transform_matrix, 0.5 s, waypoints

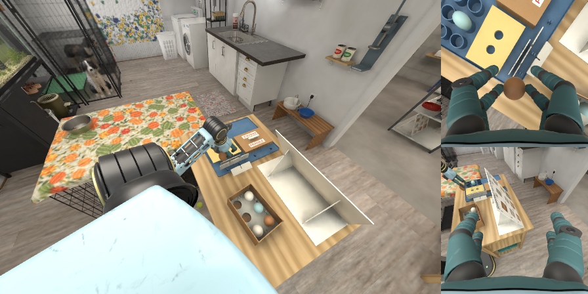R 477 -286 391, 47 73 -49, 84 -54 -2, 112, tips 19 -66 131, 19 66 131, -19 66 131, -19 -66 131. L 402 406 154, 33 13 -93, 34 -94 -1, 50, tips 18 33 131, 19 -33 131, -19 -26 132, -19 26 132. Base. Head 52 49. Camera 101 61 706, 41 52 -75, 78 -62 0
right matrix: 0.279 0.838 0.468 0.477 0.404 -0.545 0.735 -0.286 0.871 -0.016 -0.491 0.391; gripper: 0.112; thumb: 0.019 -0.066 0.131; index: 0.019 0.066 0.131; middle: -0.019 0.066 0.131; ring: -0.019 -0.066 0.131
left matrix: 0.878 0.345 0.331 0.402 0.319 -0.939 0.132 0.406 0.356 -0.011 -0.934 0.154; gripper: 0.050; thumb: 0.018 0.033 0.131; index: 0.019 -0.033 0.131; middle: -0.019 -0.026 0.132; ring: -0.019 0.026 0.132
base: 0.000 0.000 0.000
head: 0.899 0.852

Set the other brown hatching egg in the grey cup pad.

right matrix: 0.279 0.838 0.468 0.476 0.404 -0.545 0.734 -0.286 0.871 -0.016 -0.491 0.391
left matrix: 0.923 0.133 0.361 0.367 0.125 -0.991 0.044 0.270 0.364 0.004 -0.931 0.153; middle: -0.019 -0.018 0.130; ring: -0.019 0.018 0.130
